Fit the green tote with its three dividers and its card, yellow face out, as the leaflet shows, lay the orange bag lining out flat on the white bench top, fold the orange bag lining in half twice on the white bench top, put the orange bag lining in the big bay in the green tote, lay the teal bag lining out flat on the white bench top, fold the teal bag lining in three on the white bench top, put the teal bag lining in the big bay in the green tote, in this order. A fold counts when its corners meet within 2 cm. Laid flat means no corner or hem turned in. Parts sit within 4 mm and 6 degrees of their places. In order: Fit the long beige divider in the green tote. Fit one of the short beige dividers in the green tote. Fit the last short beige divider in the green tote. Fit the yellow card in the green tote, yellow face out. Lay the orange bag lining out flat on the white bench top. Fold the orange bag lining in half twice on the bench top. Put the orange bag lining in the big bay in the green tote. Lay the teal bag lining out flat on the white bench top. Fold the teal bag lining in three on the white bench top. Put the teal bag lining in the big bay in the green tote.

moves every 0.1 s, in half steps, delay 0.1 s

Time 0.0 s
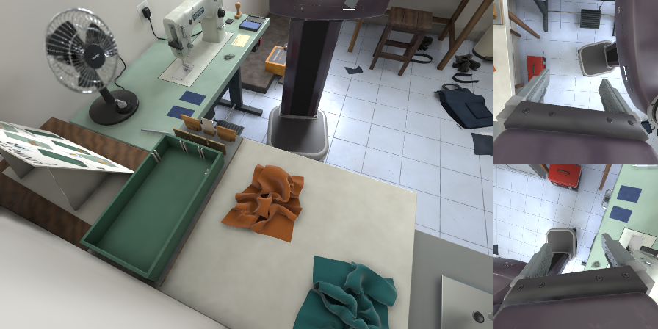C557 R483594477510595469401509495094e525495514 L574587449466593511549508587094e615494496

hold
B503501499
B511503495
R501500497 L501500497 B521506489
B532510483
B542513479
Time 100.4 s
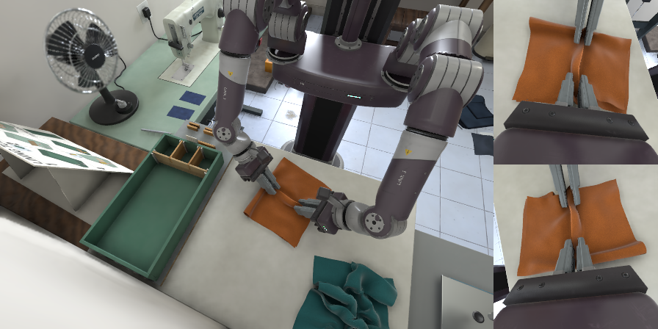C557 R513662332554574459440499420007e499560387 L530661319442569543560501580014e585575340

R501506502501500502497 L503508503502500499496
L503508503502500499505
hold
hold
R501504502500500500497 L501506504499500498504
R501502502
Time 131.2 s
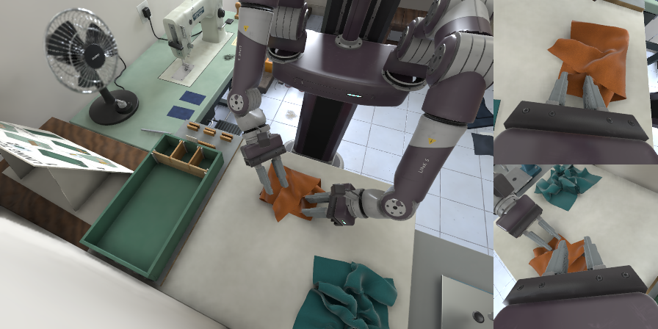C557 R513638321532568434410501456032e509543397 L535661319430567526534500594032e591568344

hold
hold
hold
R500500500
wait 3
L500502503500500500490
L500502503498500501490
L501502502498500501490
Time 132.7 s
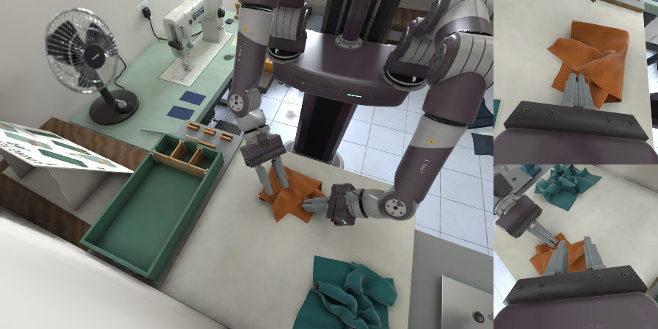C557 R513639321532568434410501456032e509544397 L535660319430566525534500594002e591568344

hold
hold
hold
L504486505
L508472509
L510462515
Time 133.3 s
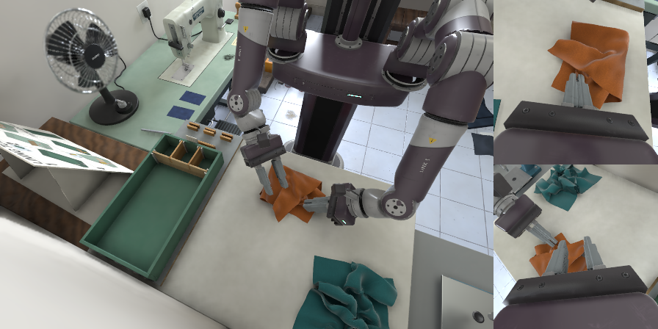C557 R513639320532568434410501456032e509543397 L535659319430567525534500594002e592565345

L514460520
L516458523
L518460524
L511474517
hold
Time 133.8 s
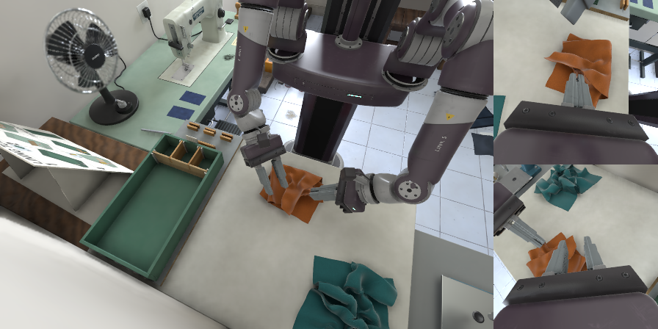C557 R513639321532568434410501456032e509543397 L539649324430567524533500594002e595556350

L500498503
hold
hold
hold
hold
hold
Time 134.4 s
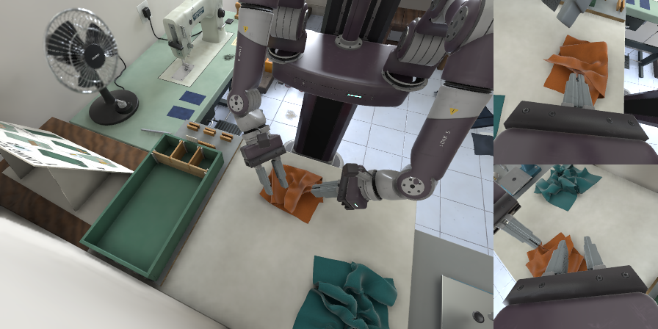C557 R513639321532568434410501456032e509543397 L539649324430567525534500594002e595556350

hold
R512492498500492500500 L516476516
R526486494501484502500 L532456528
R538492492500482503500 L541450536
R542506491498484501500 L541458539
R545516488500486500500 L538468542500498500500
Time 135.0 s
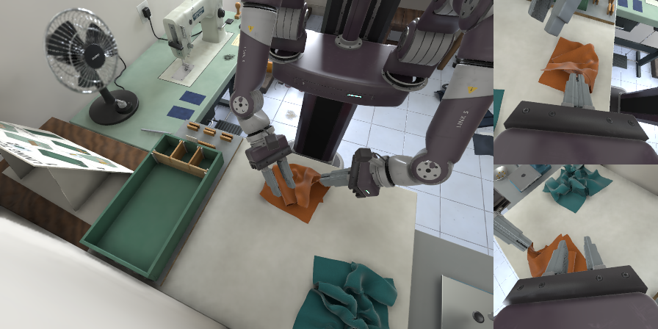C557 R519638318539568438416500446032e511544394 L546640331430567524533501594002e600547357

R548522486500488500497 L537478544
R551522486499488498500 L537488550502498499500
R548522488499488498500 L534494550502496499500
R529512494 L522498536
R510502499
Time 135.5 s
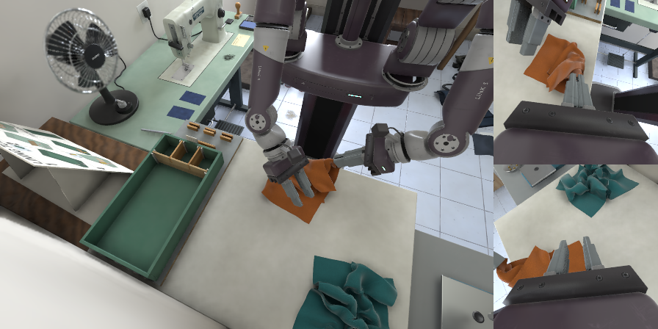C557 R531644315545568443421500438029e515549389 L555637342429567522530500595002e605540365

hold
hold
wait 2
L501500502
hold
hold
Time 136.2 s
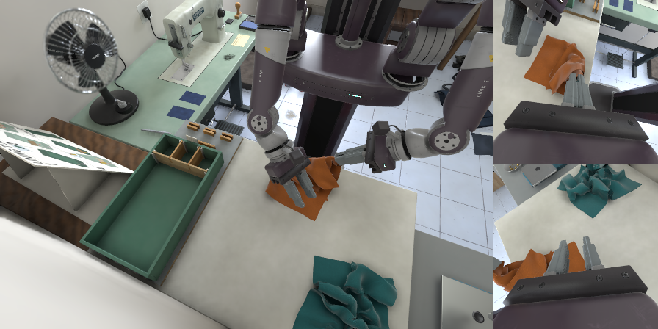C557 R531643315545568442421500438029e515549389 L555637342430567523531500595002e605540365

hold
R510518499500510500500
R520536496500522500500
R526544497500526500500
R526544499498528501500
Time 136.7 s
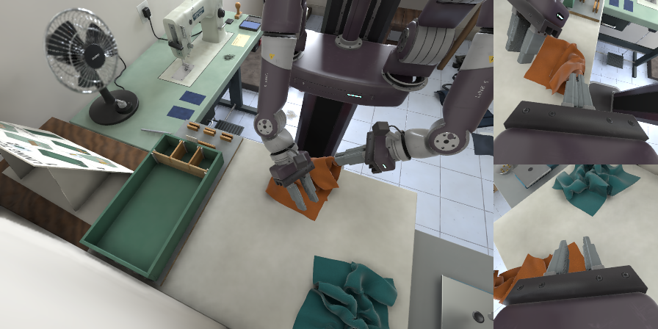C557 R534650314538568438415501448029e519553388 L555637342430567523531500595002e605540365

R524546498498528501500
R523544499500526500500
R514534501500516500500
R505524503
R500520503
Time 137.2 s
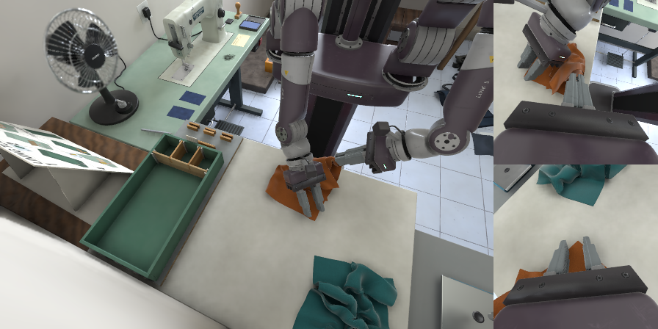C557 R538660313527568432407500463029e525561387 L555637342430567523531500595002e605540365

R500518503
R500510503
hold
hold
hold
R498506504501502502492
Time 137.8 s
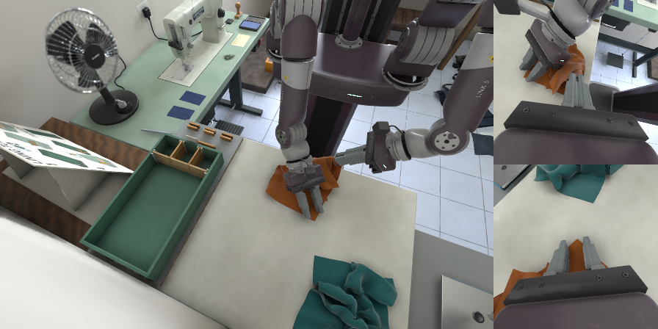C557 R538662313527567431407500463029e525562387 L555637342430567523531500595002e605540365

R500504503500502500490
R500504503502500499490
R500506503503500500490
hold
R500504503500500500495
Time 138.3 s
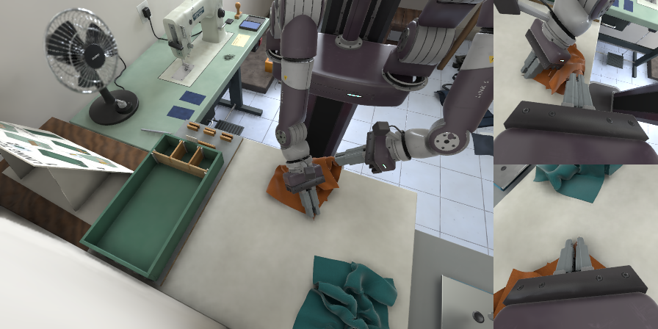C557 R538662313526568431407500464009e525562387 L555637342430567523531500595002e605540365

hold
R501504504503500500500
R501502504
hold
hold
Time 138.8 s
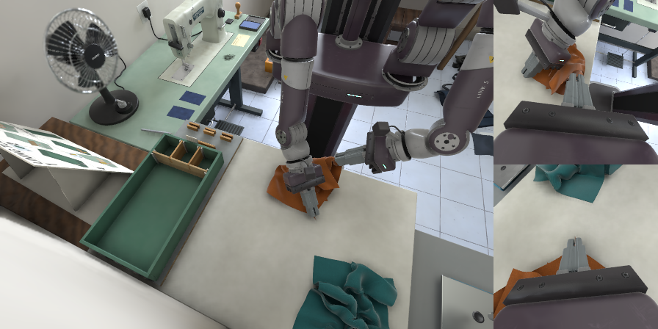C557 R538662313527568431407500464002e525562387 L555637342430567523531500595002e605540365

hold
R500480503 L500490503
R498456501 L498482501
R497440497 L500476503
R498438494 L500470503501500502500
R497426484497500500500 L500458503501500504500
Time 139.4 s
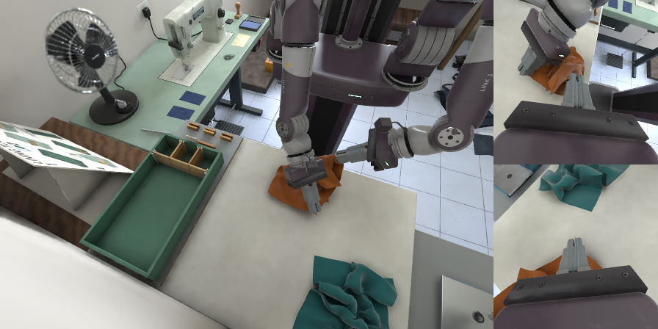C557 R538651312527568432407500464002e525554390 L555633342429567523530500595002e605538367

R496412477 L500446503501502504500
R495404473496500498500 L498438504502502506500
R496402470496498498500 L495436504502502506500
R496404470496498498500 L495436504502502506500
R494404471496500498500 L497434503502500506500
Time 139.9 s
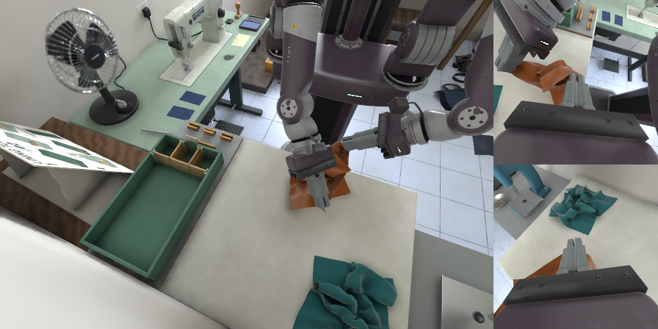C557 R537627305528565430407500463002e524541395 L554617342427563524532500595002e607531375

R497402474493500498500 L498432504504500507500
R498400479493500498500 L497428505502502509500
R498400486492500496500 L498422504502502509500
R499398490491500495500 L497414503503500510500
R499398493491500495500 L497410503503500510500
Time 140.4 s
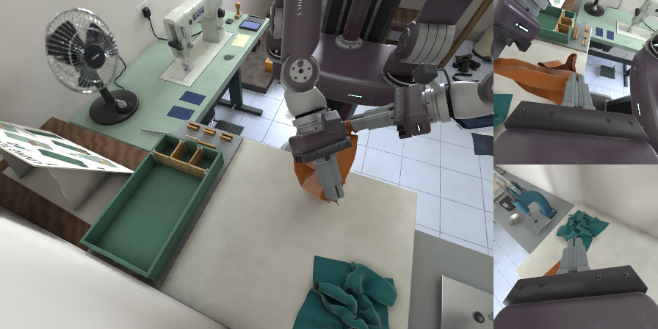C557 R536601299529560426407500464002e524530401 L554598342422557526532500595002e610525383

R499396496490500498500 L497408503503500510500
R499398496490500498500 L497410503503500510500
R499396496491500495500 L497410503503500510500
R499398496491500495500 L497408503503500510500
R499404496492500496500 L497414503503502510500
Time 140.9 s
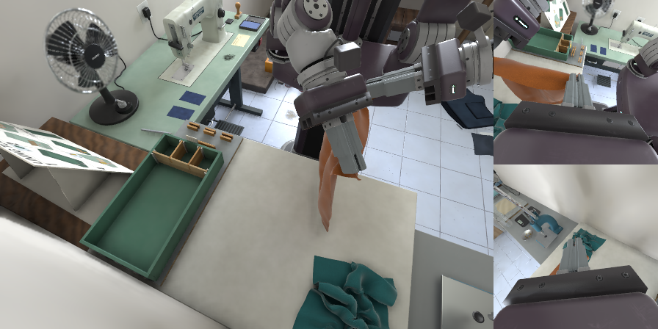C557 R536575298531553421407500464002e524524409 L553574343418550527531500595002e612521391

R502438499493500498500 L497446503504502507500
L498480501
R501496502
hold
hold
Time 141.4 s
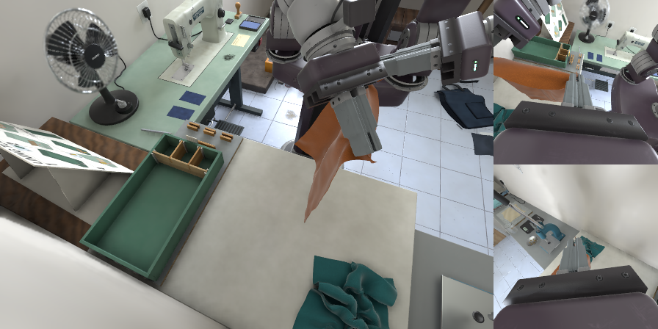C557 R536567297531550419407500464002e524523411 L553567343417547529532500595002e612521391

hold
hold
L500498503
hold
hold
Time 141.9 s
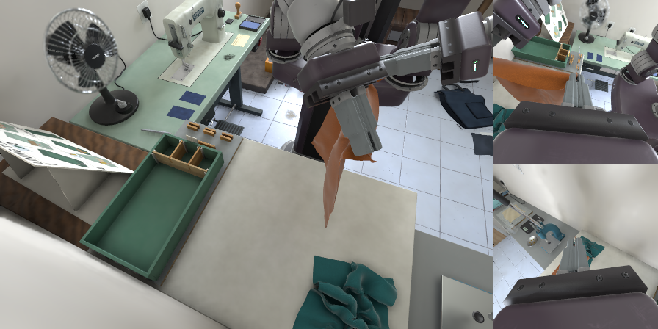C557 R536567297531550419407500464002e524523411 L553567343417547529532500595002e612521391

hold
hold
hold
hold
hold
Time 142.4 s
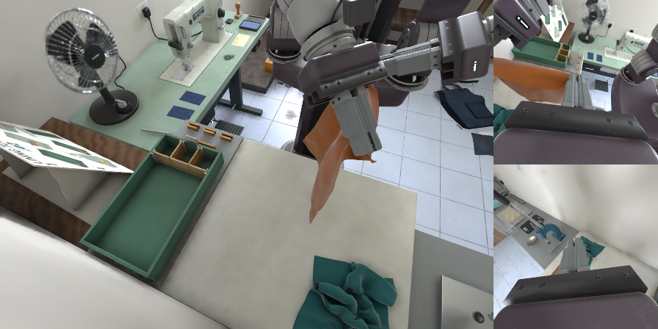C557 R536567297531550419407500464002e524523411 L553567343417547529532500595002e612521391

hold
hold
hold
hold
hold
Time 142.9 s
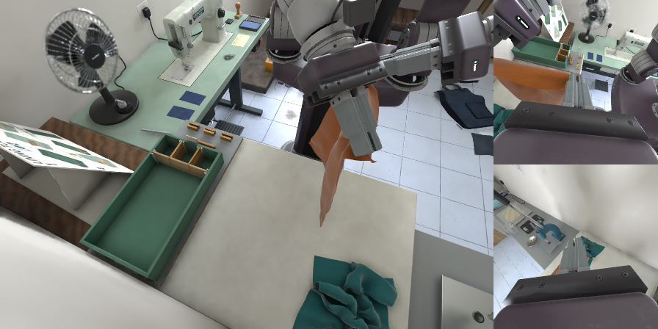C557 R536567297531550419407500464002e524523411 L553567343417547529532500595002e612521391

hold
hold
hold
hold
hold
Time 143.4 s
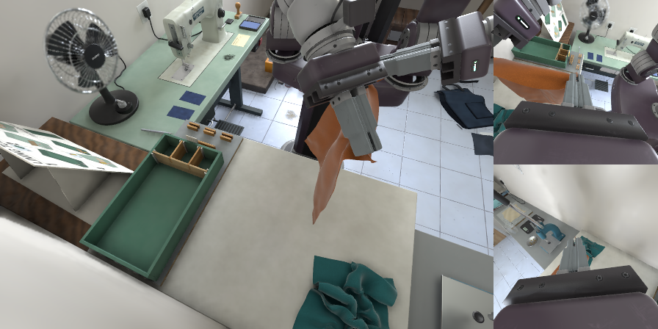C557 R536567297531550419407500464002e524523411 L553567343417547529532500595002e612521391

hold
hold
hold
hold
hold
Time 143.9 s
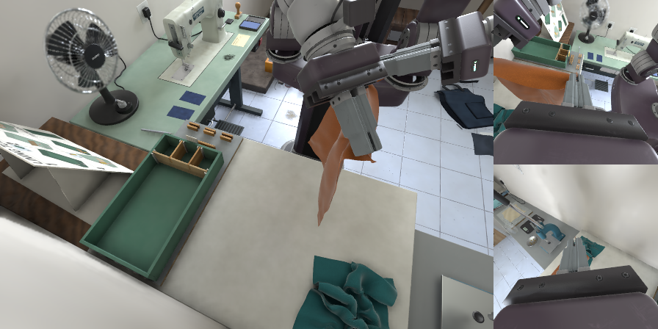C557 R536567297531550419407500464002e524523411 L553567343417547529532500595002e612521391

hold
hold
hold
hold
hold
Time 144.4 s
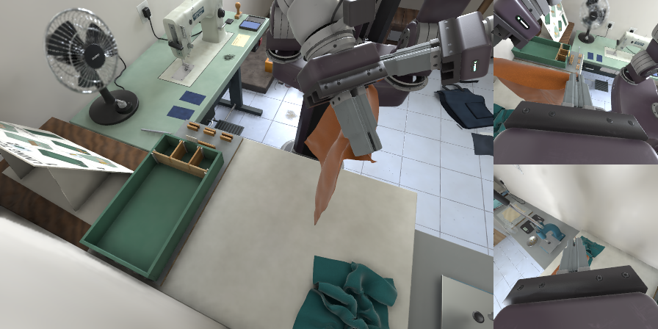C557 R536567297531550419407500464002e524523411 L553567343417547529532500595002e612521391

hold
hold
hold
hold
hold
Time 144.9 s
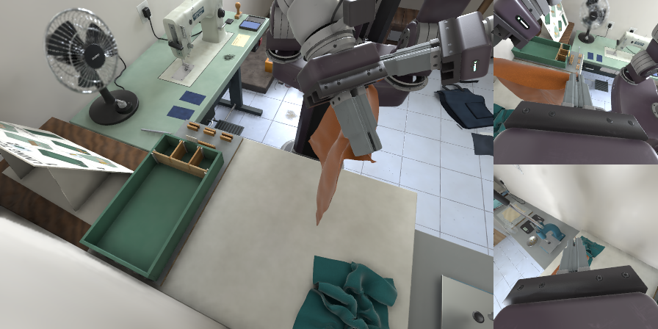C557 R536567297531550419407500464002e524523411 L553567343417547529532500595002e612521391

hold
hold
hold
hold
hold
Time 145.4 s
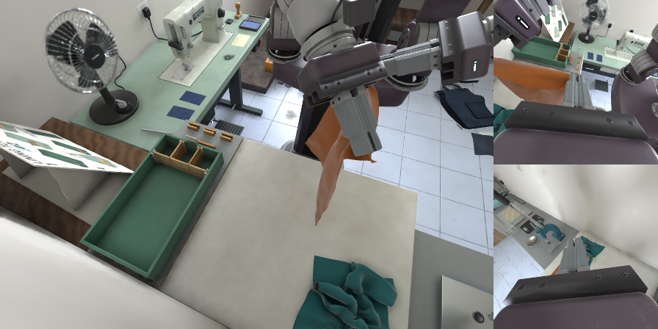C557 R536567297531550419407500464002e524523411 L553567343417547529532500595002e612521391

hold
hold
hold
hold
hold
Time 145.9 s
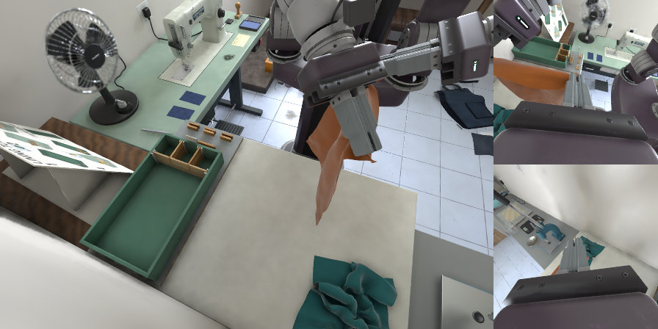C557 R536567297531550419407500464002e524523411 L553567343417547529532500595002e612521391

hold
hold
R528496490500496500500 L528496492
R554494478500490500500 L554494483
R568494472500488500500 L569494476
R565496474500488500500 L567496477
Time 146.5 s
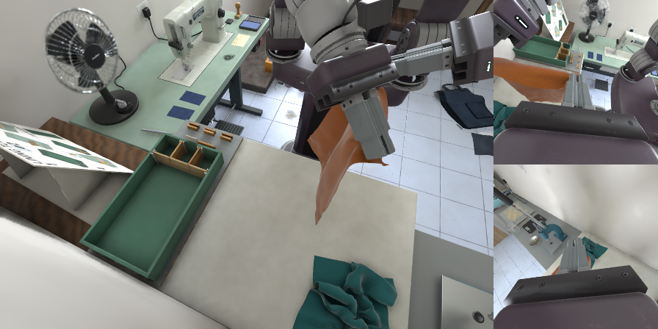C557 R543566294535550421409500459002e526525406 L560566340416547528532500595002e614521389

R557498478497490500500 L558500482
R541502484497492500500 L542504488
R507514499 L507518502
R473530515499502498500 L474532516
R447534524500506500500 L449536527
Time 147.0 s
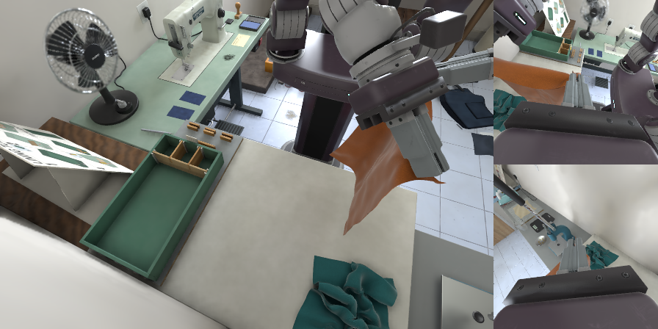C557 R552569290540550423411500454002e528527403 L570569336416547528532500595002e615522386

R437530527501506502500 L439532530499500498500
R432526531503506500500 L433526533497500497500
R428522532503506500500 L430520535499500496500
R425520535503506503500 L427518535
R425522535503506503500 L426520536497500497500
